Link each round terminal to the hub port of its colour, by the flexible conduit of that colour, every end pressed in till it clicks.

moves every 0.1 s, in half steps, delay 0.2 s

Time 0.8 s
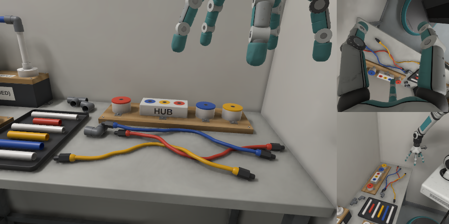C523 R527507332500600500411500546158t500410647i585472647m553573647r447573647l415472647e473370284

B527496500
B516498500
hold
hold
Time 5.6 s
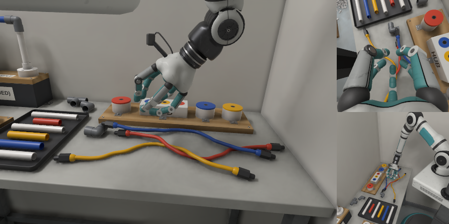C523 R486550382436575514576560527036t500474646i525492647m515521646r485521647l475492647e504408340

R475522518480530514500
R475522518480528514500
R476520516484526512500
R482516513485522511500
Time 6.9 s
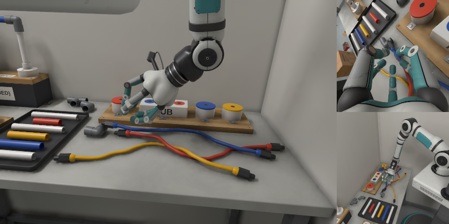C523 R476558390429568520565574482036t500474646i525492647m515521646r485521647l475492647e503420348

hold
R502496495
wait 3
R489510501
R479522503
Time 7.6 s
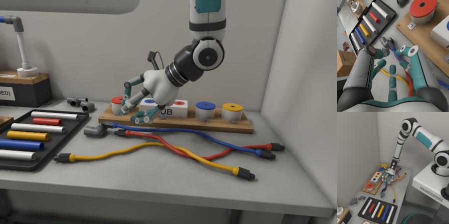C523 R476558390429568520565574482036t500474646i525492647m515521646r485521647l475492647e503420348

R470532503501502502500
R468534506
R471530505
R478524504t500501500i498501500m499499500r501499500l502500500
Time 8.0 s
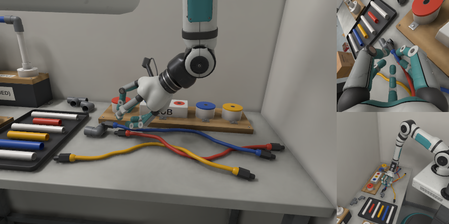C523 R471564391429567521564574481036t500474646i525492647m515521646r485521647l475492647e502423351

R485516501t500505500i495502500m497496500r503496500l505501500
R489508501t500508500
R496504500t500505500i495502500m497496500r503496500l505502500
Rt500505500i495502500m497496500r503496500l505502500
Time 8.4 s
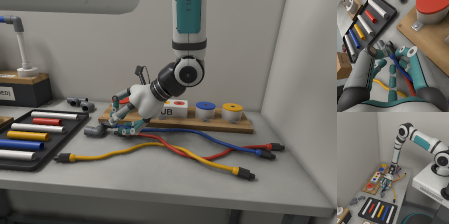C523 R467568392429567521564574482031t500477646i522493647m514519647r486519647l478493647e499428354

R501498497t500503500i495501500m497496500r503496500l505502500
Rt500504498i494502497m496495497r505495497l506502497
Rt500513493i481506489m487484489r513484488l519506489
Rt500501500i498501499m497498498r504498498l502501499
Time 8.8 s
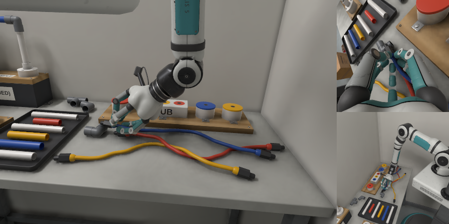C523 R466569393429567521564574482021t500483646i517495647m512515647r488515647l483495647e499429354

Rt500505497i491503495m490491493r510491493l509503495
R501494497t500504498m491493494r510493494l507502496
R502488499t500506497i492503495m490491493r511491493l509503495
R504476503t500504498i494502497m491494495r509494495l506502497
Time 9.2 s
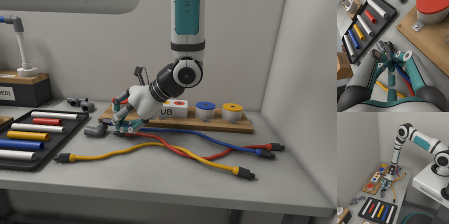C523 R466569393429567521564574482012t500488644i509497643m511510645r489509645l491497643e499429354

R504458505t500495503i507498504m498505502r501505502l493498504
R505446506i508497505m498505503r501505503l492497505
R505448506m498505502r502505502
R503460507i503499501m496503501r504503501l497499501
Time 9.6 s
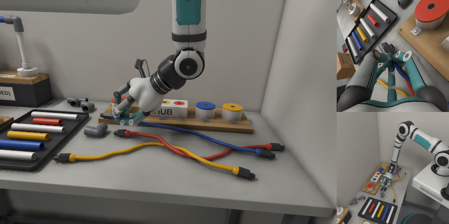C523 R467562394429567521565574481015t500486645i511497645m512511646r488511646l489496645e498425353

R502474504i500500499l500500499
R503486501i499500499m495501499r505501499
R501494497m495499499
Rm494498498r506499497
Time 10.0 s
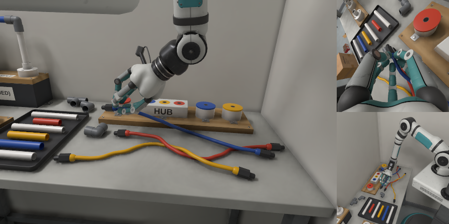C523 R468555395429567521565574481021t500484647i516495646m512516648r488515649l485495647e497417351

hold
Rm494497497r507498497
Rm494497497r508498497
Rm494497497r508498497
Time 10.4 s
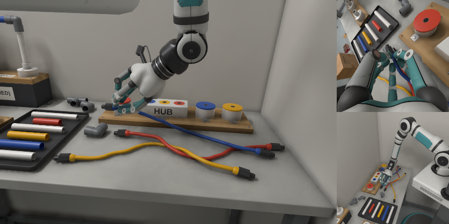C523 R468555395429567521564574482021t500484647i515495646m511515648r487515648l485495646e497417351

Rr509498496
Rm493497497
Rm493497497r509498496
Rr510498496
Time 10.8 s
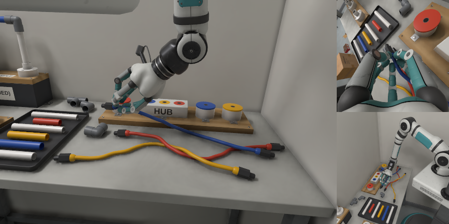C523 R468555395429567521564574482019t500484647i515495646m511514647r488514647l485495646e497417351

R501498497499500498500m492497497
R503496501503500492500r511498496
R503492507508498483500
R506490513512498474500m491497497
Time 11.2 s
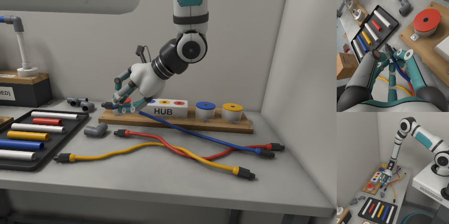C523 R468555395430568521565573481019t500484647i515495646m511514647r488513647l485495646e496417351

R505490515513498467500r512498496
R505490515512496465500
R505488515512494464500r513498496
R508488516512494464500m490497496
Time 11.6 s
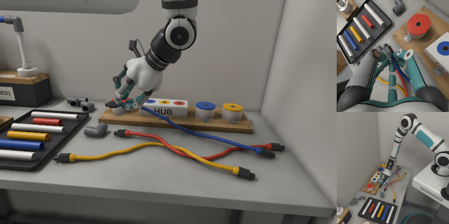C523 R469554399444578526579560489018t500484647i515495646m511513647r488513647l485495646e491410349

R508490516510494464500
R508490516508492465500r513499495
R508490516507490463500m489497496
R506488517505490464500r514499495
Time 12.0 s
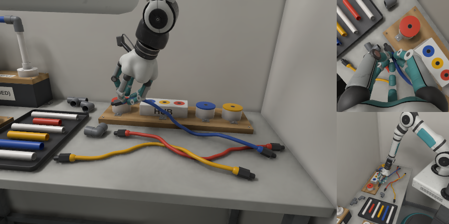C523 R471552403464588530592538497018t500484647i515495646m511513647r489513647l485495646e483403348

R505490515503490463500m488497496
R506490517503490463500r514499495
R506490517503490463500
R509490518503492463500m488498495
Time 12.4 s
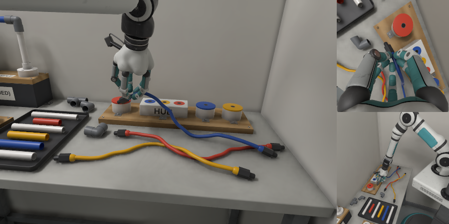C523 R473551407487594532599512505017t500484647i515495646m511513647r489512647l485495646e475399347

R507490519501492464500m487498495r515499494
R507490519501492464500r515500494
R508490516500492462500
R508490516498492463500m486498495
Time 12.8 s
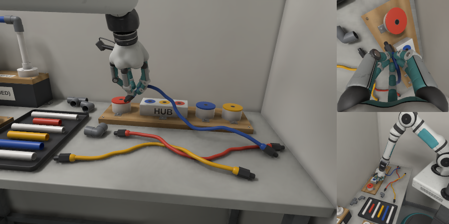C523 R475549412509594533598486512017t500484647i515495646m511513647r489512647l485495646e467398347

R507492519498494463500r516500494
R507492519495496462500
R508492521494496463500
R508492521491498462500m486498495r517500494
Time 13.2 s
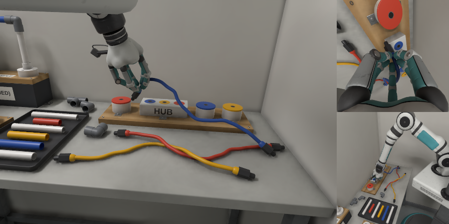C523 R477548416533588533590460517017t500484647i515495646m511513647r489513647l485495646e459400349

R508492521491500462500
R508492521490502465500
R508492521488504466500m485498495
R509494520489508468500r518500494
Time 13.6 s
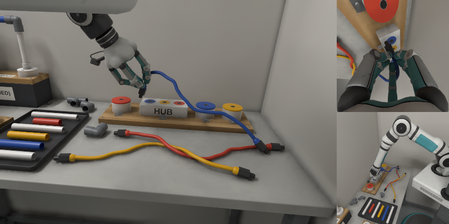C523 R479546421556578528576438522017t500484647i515495646m511513647r489513647l485495646e451407353

R507498519489508472500
R506500513491508480500
R503504507493506486500
R504508503m484498494r519500493
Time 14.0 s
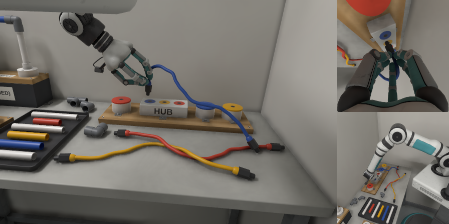C523 R481545426574565518561425524018t500484647i515495646m511513647r489513647l485495646e445419359

R502510499
hold
R501502497
Rm483497493r519499493
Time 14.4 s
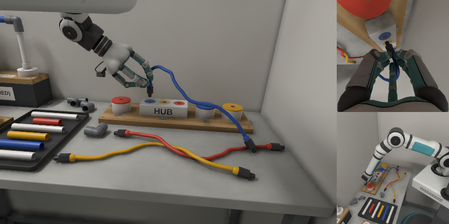C523 R481547427576563516559423524018t500484647i515495646m511514647r490513647l485495646e445423360

hold
hold
R502508499r520499493
R504516498
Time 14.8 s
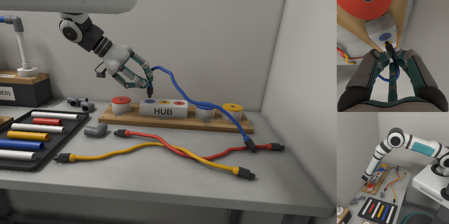C523 R481547427576563516559423524018t500484647i515495646m511513647r490513647l485495646e445423360

R504512498r520499492
Rm482497492
hold
hold
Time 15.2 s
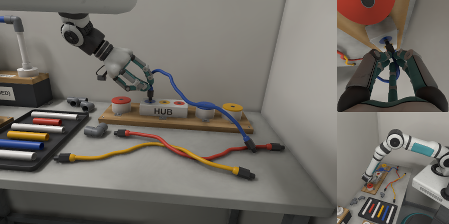C523 R482550427576563516559423524018t500484647i515495646m511514647r490513647l485495646e445425361

Rm481496492
hold
hold
R501500497
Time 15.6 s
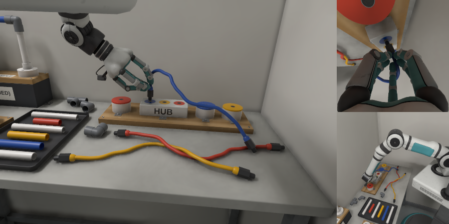C523 R482550427576563516559423524018t500484647i515495646m511513647r490513647l485495646e445425361

R503502496m480496492
R503504496m480496491
R502506495r520499491
R500508496m480496491
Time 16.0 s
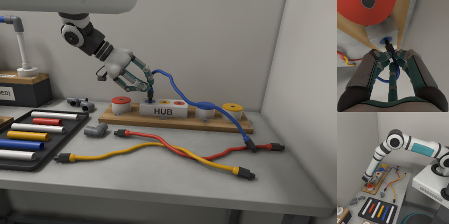C523 R482550427576563516559423524018t500484647i515495646m511513647r490513647l485495646e445425361

R501508497
R500508496502500499500m480496491r520498492
R500508496504500498500m480495491
R500508496504500500500r521497491
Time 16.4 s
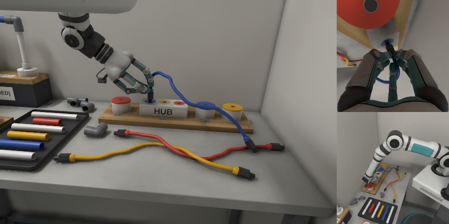C523 R482552427576563516559423524018t500484647i515495646m510514647r490514647l485495646e445427362

hold
R502506495m480493490r521496491
R502506495500500500500
Rr521495491
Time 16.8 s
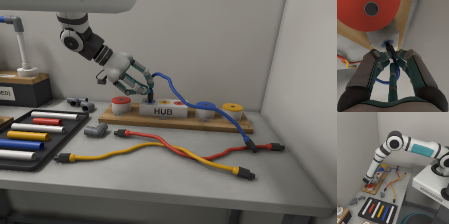C523 R482553427576562518558422522019t500484647i515495646m510515647r490515647l485495646e444428362

Rm479492490
R503502496499500503500r522494490
R503500496499500512500m479491489
R503500496496500524500
